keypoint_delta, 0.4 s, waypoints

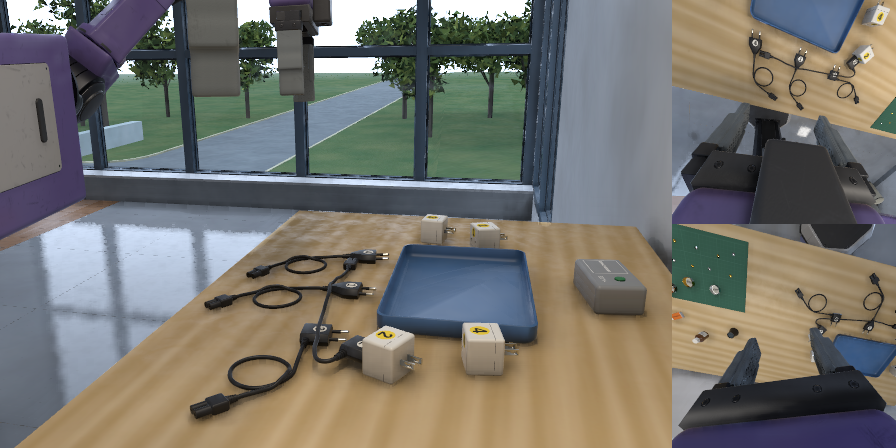R -80 18 437, -1 100 -3, -15 3 99, 70. L -49 51 820, 2 99 -16, -9 -16 -98, 94. Camera 302, 0 27 96, 100 2 0

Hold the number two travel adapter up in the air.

R522542532543496502462504468 L500503499502495493503503492
